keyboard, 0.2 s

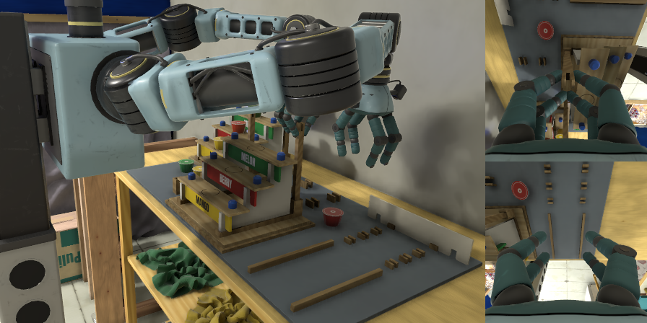R 235 238 785, 0 100 0, 54 0 -84, 55, tips 19 -36 131, 19 35 131, -19 35 131, -19 -35 131. L 130 243 985, 1 100 0, -84 1 -55, 9, tips 18 15 130, 19 -10 130, -19 -4 130, -19 6 130. Base. Camera 477, 1 31 95, 100 -3 0

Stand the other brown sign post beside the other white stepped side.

L> f5 x9
